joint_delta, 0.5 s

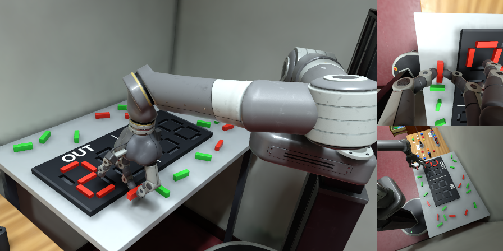R joints -99 79 -80 124 61 88 -27, 415 258 877, 4 -2 -100, 92 -39 4, 10, tips 0 -18 175, 30 103 172, 0 15 178, -30 105 172. Torso joints 795. Camera 154 883 1439, 20 -86 -48, -95 -28 11

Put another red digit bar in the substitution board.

R635471518524509471334490t500511496i500491503m500483493r500495503
